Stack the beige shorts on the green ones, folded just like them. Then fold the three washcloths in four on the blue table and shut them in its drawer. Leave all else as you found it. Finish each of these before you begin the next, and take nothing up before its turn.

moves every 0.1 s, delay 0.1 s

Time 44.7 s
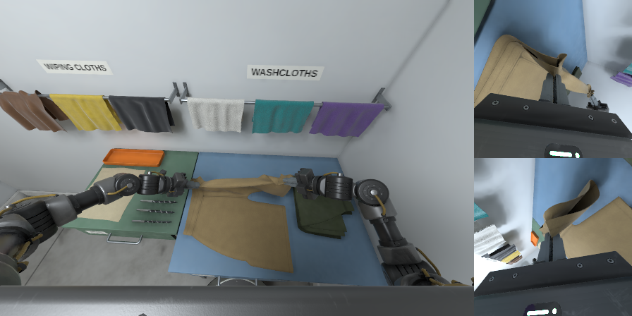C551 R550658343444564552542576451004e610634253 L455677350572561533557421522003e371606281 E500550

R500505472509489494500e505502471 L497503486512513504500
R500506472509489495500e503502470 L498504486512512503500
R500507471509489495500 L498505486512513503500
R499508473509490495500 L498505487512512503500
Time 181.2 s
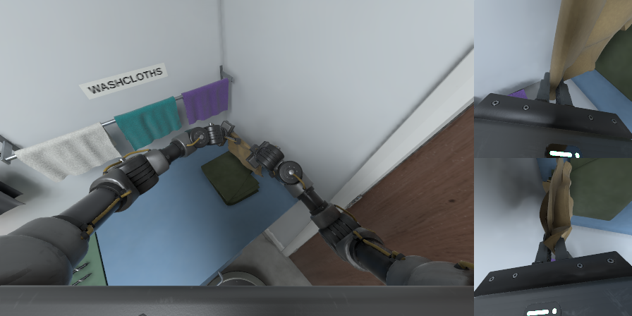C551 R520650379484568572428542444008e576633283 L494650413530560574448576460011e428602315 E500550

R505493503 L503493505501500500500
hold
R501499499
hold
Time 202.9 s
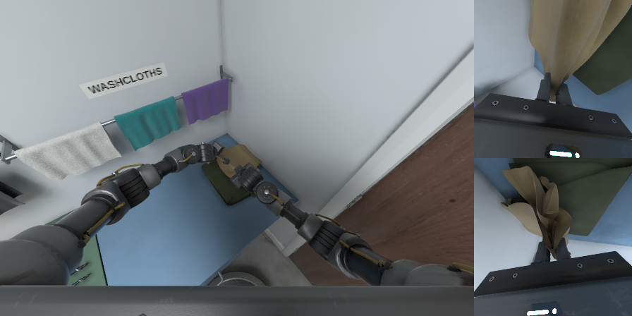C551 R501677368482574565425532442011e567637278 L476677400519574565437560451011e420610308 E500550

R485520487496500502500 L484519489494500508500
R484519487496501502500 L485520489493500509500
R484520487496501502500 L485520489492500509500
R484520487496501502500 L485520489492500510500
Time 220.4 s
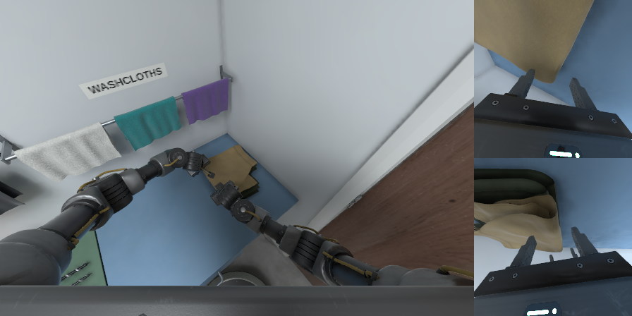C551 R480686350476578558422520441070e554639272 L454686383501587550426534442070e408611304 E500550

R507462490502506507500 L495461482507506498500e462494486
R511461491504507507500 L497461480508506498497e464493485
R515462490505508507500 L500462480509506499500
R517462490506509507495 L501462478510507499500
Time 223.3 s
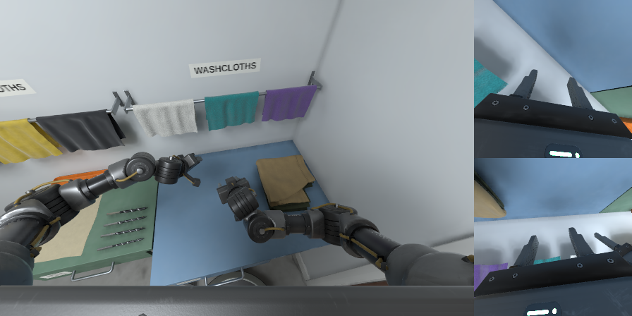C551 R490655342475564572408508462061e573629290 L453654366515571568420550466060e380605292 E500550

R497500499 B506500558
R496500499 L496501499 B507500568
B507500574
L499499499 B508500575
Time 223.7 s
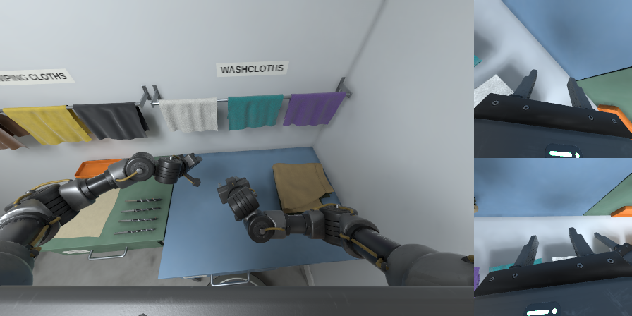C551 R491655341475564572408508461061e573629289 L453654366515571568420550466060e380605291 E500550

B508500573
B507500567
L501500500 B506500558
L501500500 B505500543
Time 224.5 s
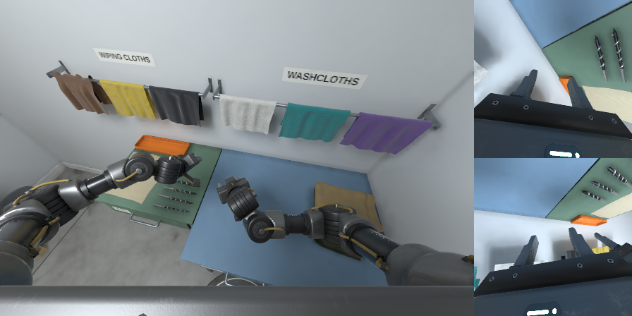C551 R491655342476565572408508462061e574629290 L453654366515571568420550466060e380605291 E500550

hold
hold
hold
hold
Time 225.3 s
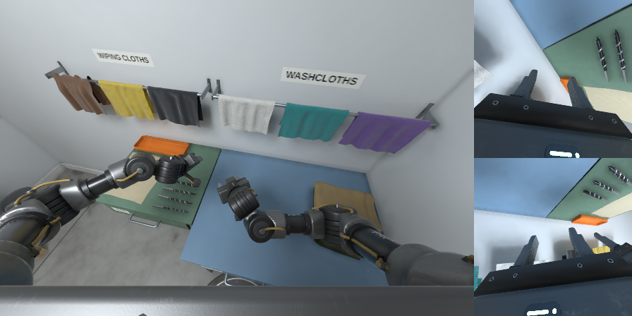C551 R491654342475564573408508461061e573629290 L453654366516571569420549467060e380605292 E500550

R499486523512496496500 L528498510506517503500
R501484525514496496500 L531496512508519504500
R503483525514496495500 L531494513510519504500
R504483524514496495500 L530492513511519504500e508497509
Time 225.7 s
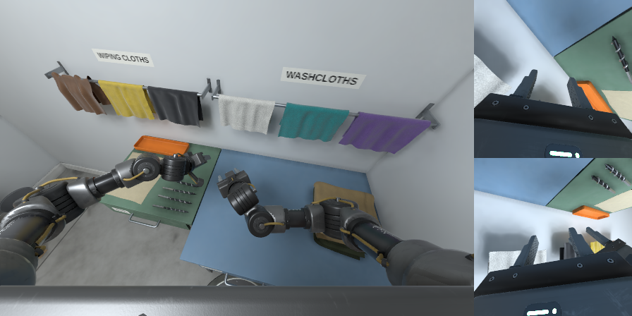C551 R490649350474554580411518459061e574625294 L463653370527567569413548487060e383605294 E500550

R505484523514497494500 L528491513512518505500e508496510
R505484521514498494500 L526489514513516505500e508497509
R505484521514499493500 L524489513515515505500e509500507
R505483520513499493500 L521487514516514505500
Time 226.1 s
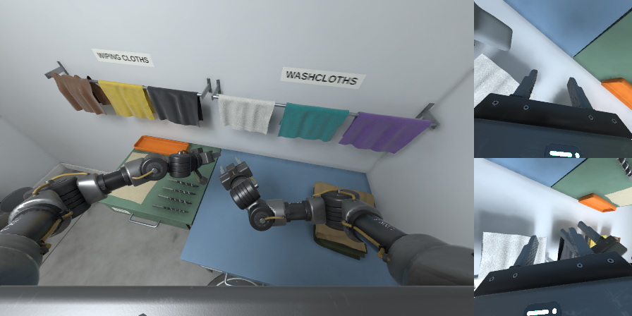C551 R492643359475541588414532460061e575621299 L474650375539559571410542515060e387604298 E500550

R507484519513499492500 L520486513516514505500
R508484517513500492500 L519486513517512506500
R510485517513501492500 L517486513517511506500
R510485516512501492500 L516485513518509507500
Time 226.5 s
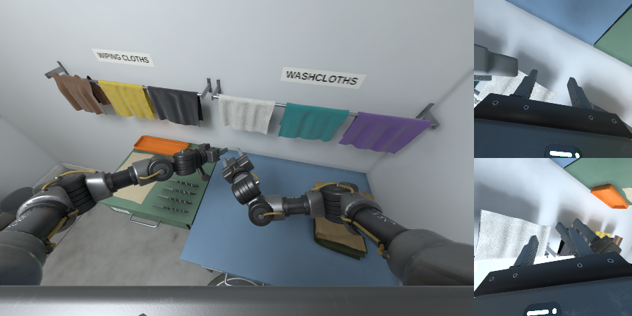C551 R495637366477528593419547466061e574617302 L482645380549547574413530538060e390604300 E500550

R511485515512501491500e500501499 L513484513519508507500
R511486514512501491500e500507494 L512485512519506508500
R511486514512502491500e499510491 L511486510519506508500
R512485514512503492500e498509491 L509486509520505509500
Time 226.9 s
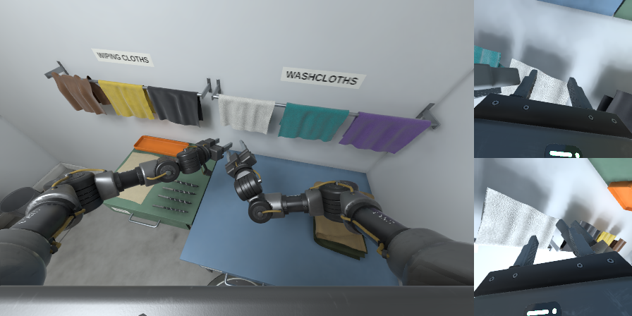C551 R498632371480516597425561475061e574617302 L487639385553533578416511553060e394605302 E500550

R513484513511504492497e498508491 L506487508520505509500
R513484513511504492497e498508491 L504488507519504510500
R511487510511504491500e498509491 L503485509519503509500
R512489508511504490500e498510491 L502485509520501510500
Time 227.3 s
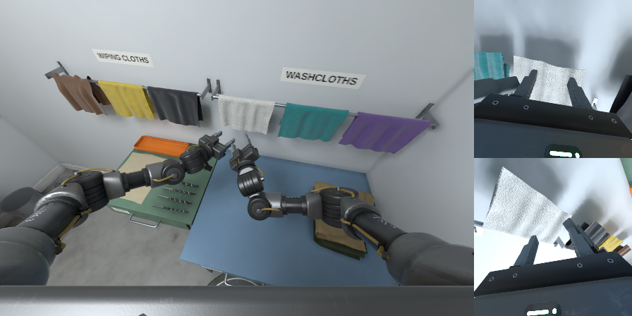C551 R503627376485504599432572487060e574621299 L490634389555519581419488558060e397605304 E500550

R512489507510504491500e499509491 L502485508520500510500
R513489507509504491500e499509490 L503484507519499510500
R512489507509504491500e499508490 L502484507519498510500
R513490506509504490500e499508490 L500485506519497510500
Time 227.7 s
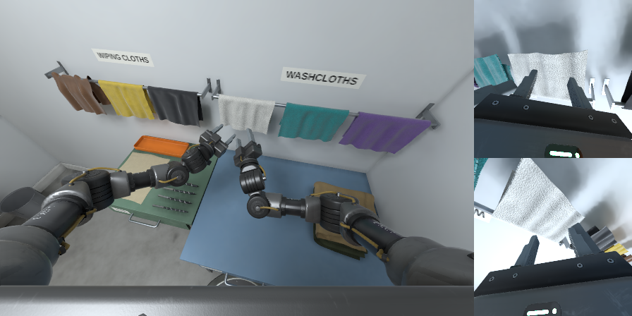C551 R507622379489493599441581500059e573624296 L491628392554506584423463552060e400606305 E500550

R512490505509505490500e499508491 L498486506518496511500
R512490504509505490500e498508491 L497487505518495511500
R512491504509505491500e497508491 L496487505518494511500
R512491503508505491500e498507491 L496487503517494511500
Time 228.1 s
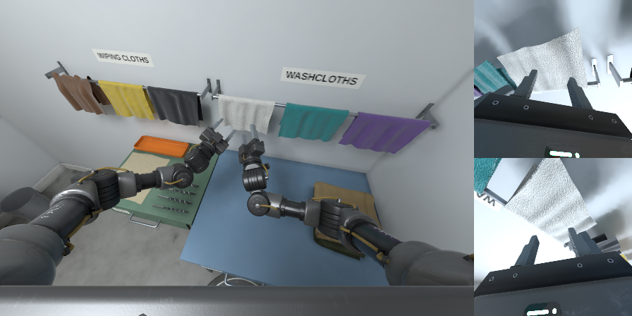C551 R512619381493482598452587513059e573627292 L490623395550492586428442537060e404607306 E500550

R512492502508505491500e498507491 L496487502517493511500
R512491502508505490500e499504495 L495488501517493512500
R512492502507506490500e498504495 L495489501516492512500
R511492502507506491500e498504495 L494489501516491512500
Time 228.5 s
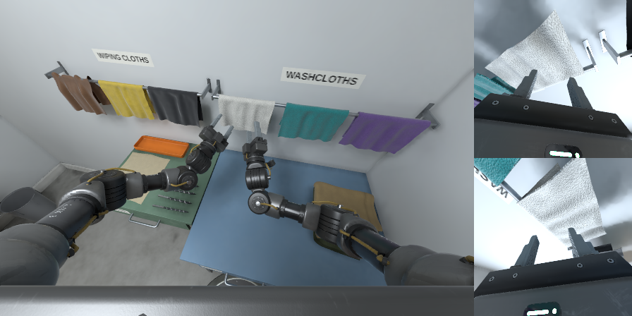C551 R516616383497473596465590525059e572629289 L489618396545480587436425516060e408608307 E500550

R511493501507506491500e498503496 L494488500515491512500
R511494500507506491500e499501498 L493489499515490512500
R511493499507506491500e499502497 L493489499515490512500
R510494499506506491500e498504495 L494491499515489512500
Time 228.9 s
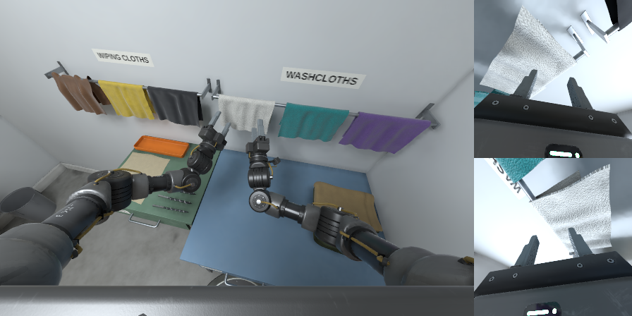C551 R521613383500464593478591535059e572630288 L486614396539469587448415494060e412609307 E500550

R510494499506506491500e499504496 L494491498514489512500
R510494499506507491500e499501498 L493492497513488512500
R510494498506507491500e499502497 L492492496513488512500
R510495498506507491500e498504494 L493492495513487512500e511508496
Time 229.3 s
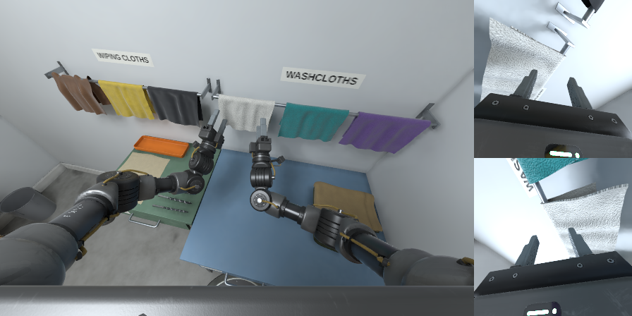C551 R524610383503457590492590543059e572631287 L484610395533459585465411471060e416610307 E500550

R510496498506506491500e498505492 L492492495512487512500e509512492
R508496498505505493500e497505493 L494493495510489510500e508514490
R506497499503504495500e498503495 L495495496507492507500e505512491
R503499499e498502497 L498498497504495504500e504508494
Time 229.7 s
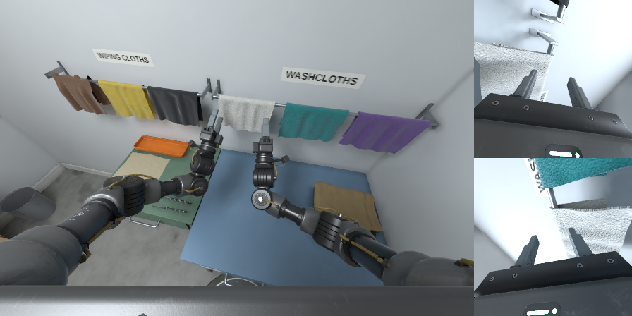C551 R528609382505450586506587550059e571633284 L481608394526451583484413453060e419614305 E500550

R502500500501501499500
hold
R500500500
R499499500500500500500
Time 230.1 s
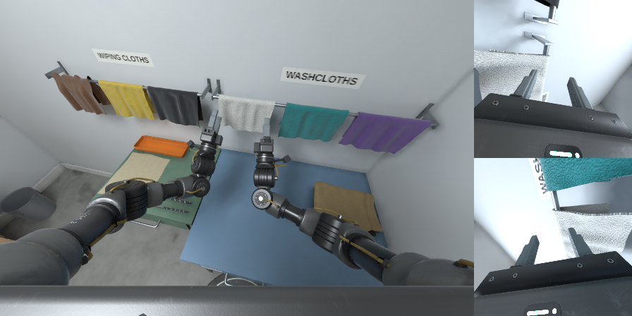C551 R529609382506448586509586551059e570633284 L481607393525449582490414450060e421616303 E500550

R499501499 L499501500
R500506499e501507500 L499506500e499506500
R500514499e501515500 L500513500e499514500
R500521500e501522500 L500522500e500522500
R500527501e499525499 L500527501e502525499
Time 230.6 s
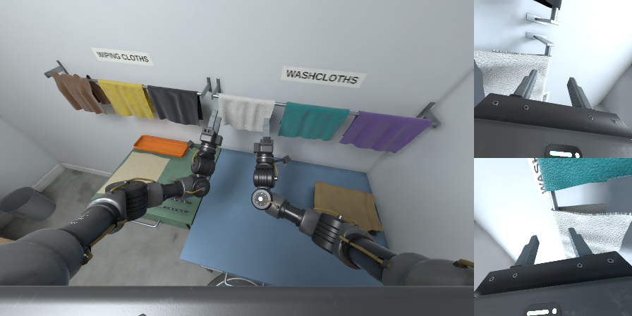C551 R529609382506448586509586551059e570633284 L480607393525449582490414450060e421616303 E500550

R500529501e498525499 L500530500e503527498
R500529500e498525499 L500529500e503527498
R500525499e499524499 L500525499e501525499
R500522499e500523500 L500522499e500522501
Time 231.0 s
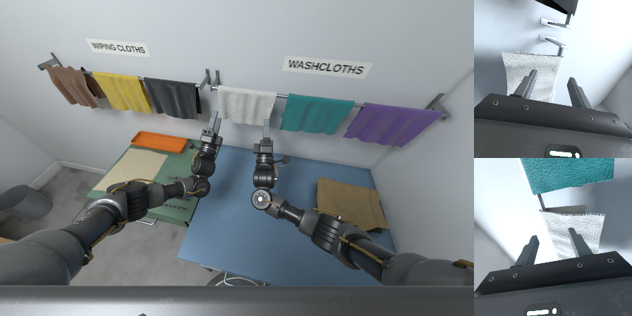C551 R529610382506448585509586551059e570633283 L480609393524449582490414450060e421617303 E500550

R500521500e501523500 L501521499e499522501
R500523500e500524500 L500523500e500524500
R500525500e500524500 L500524500e500525500
R500524500e500524500 L500524500e500524500
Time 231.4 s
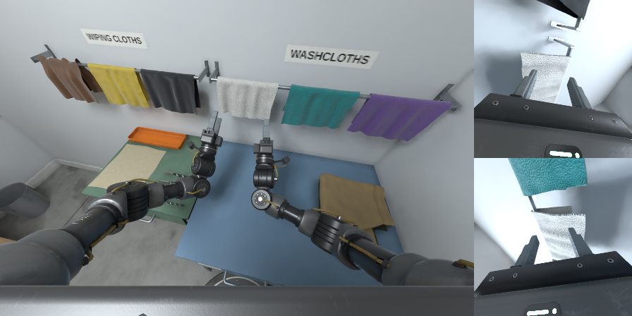C551 R529610382506448586509586551059e570633283 L480609393524449582490414450060e421617303 E500550

R500523500e500524500 L500523500e500524500
R500522500e501524500 L500522500e500523500
R500519500e502523502 L500519500e497521502
R500512500e503517502 L500512500e496515503
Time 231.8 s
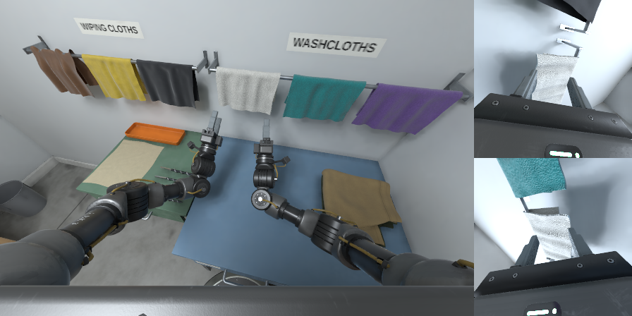C551 R529610382506448586509586551059e570634283 L480609393524449582489414450060e421617303 E500550

L500505500
hold
hold
hold
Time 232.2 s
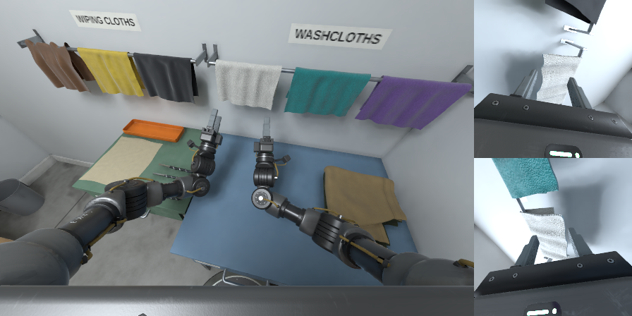C551 R529608382506448586509586551059e570633284 L480607393524449582489414450060e420616303 E500550

hold
R501501504 L501500505
R502500509 L502499510
R503498515 L504497516
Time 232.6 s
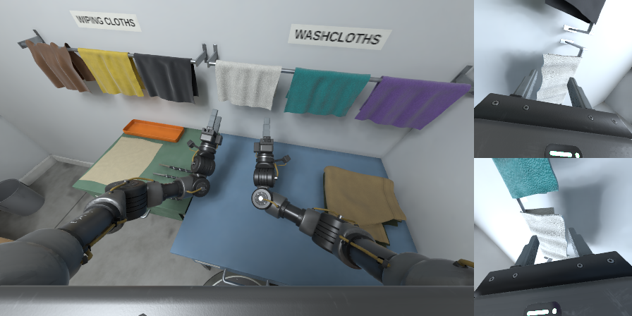C551 R529608382506449586509586551059e570633284 L481607393524449582490414450060e421616303 E500550

R504497520 L506496520
R504496523 L507494523
R504495524 L507493523
R503493523 L506491523
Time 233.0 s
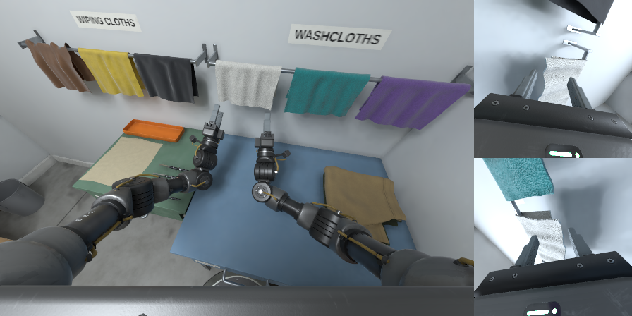C551 R530607389506448585509585551059e568631287 L482605400525448582489414449060e427615306 E500550

R503490522 L507489522
R502488521 L506488521
R501487520 L506488519
R501488517 L505488516
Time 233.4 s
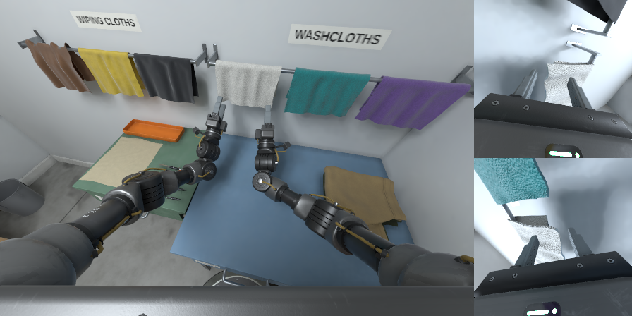C551 R531604398506448585509585551059e566627292 L485602409524448582489414449060e434612308 E500550

R500491512 L503491511
R500495506 L502495506
hold
hold
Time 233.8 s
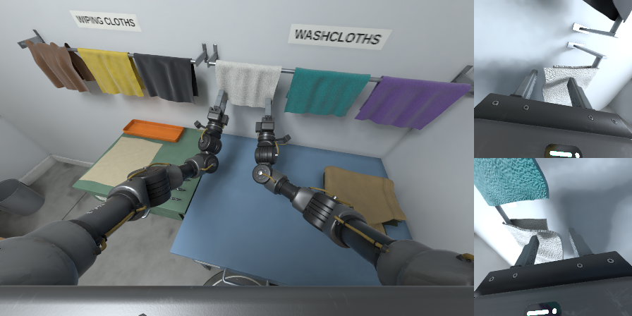C551 R531601403506448585509586551059e564624296 L486598414524449582489414450060e438609310 E500550

hold
R500500500
R500499499500500500493 L499499499500500500491
R500496498 L499496497
R499494497500500500484 L499495496500500500486
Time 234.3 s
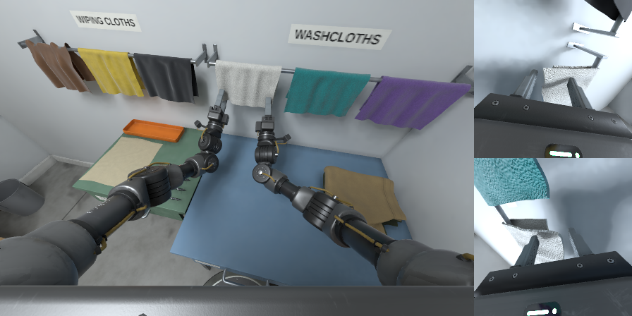C551 R531600403506448586509586551059e565624296 L486598414524449582489414450056e438609310 E500550

R499495497 L499495497
R499497498 L500497498
R501499499
hold
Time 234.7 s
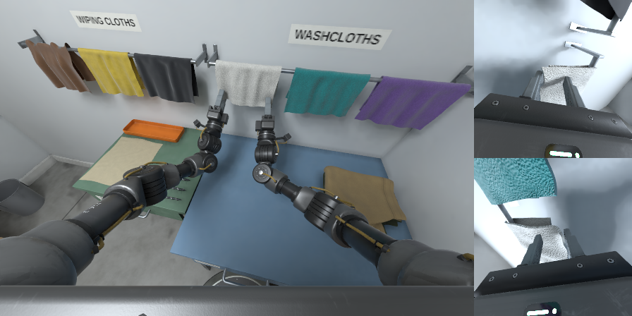C551 R531598402506449586509586551043e566624296 L486596413524449582489414450042e435608311 E500550

hold
R499500499500500500492 L500500500500500500490
L500500500500500500490
R500500500
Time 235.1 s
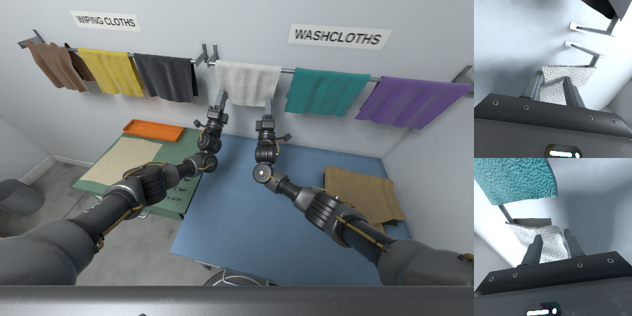C551 R531598402506449586509586551043e566624296 L486596413524449582489414450041e435608311 E500550

hold
R500500500500500500491 L500500500500500500493
R500500500
hold
